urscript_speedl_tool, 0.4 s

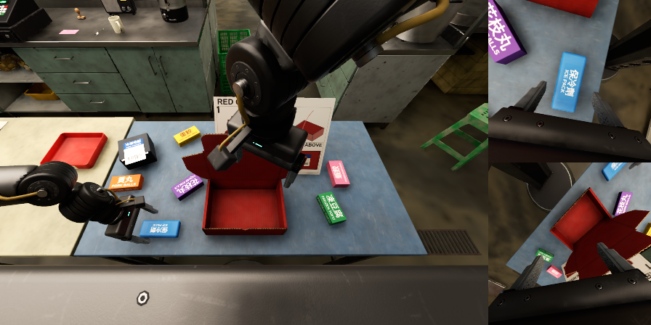R 36 316 200, 3 100 5, -85 0 52, 101. L -306 625 174, 34 94 -1, -1 0 -100, 86. Base. Head 0 56. Camera 683, 0 83 56, 100 0 0

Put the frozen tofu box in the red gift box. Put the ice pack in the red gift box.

speedl(in_tool([-0.122, -0.163, 0.198, 0.18, -0.14, 1.64]), a=5) # right
rq_move(21) # right
speedl(in_tool([-0.003, 0.000, 0.013, 0.00, 0.00, 0.00]), a=5) # left
rq_move(57) # left
set_base([0.000, 0.000, 0.000])
set_head([0.00, 0.00])
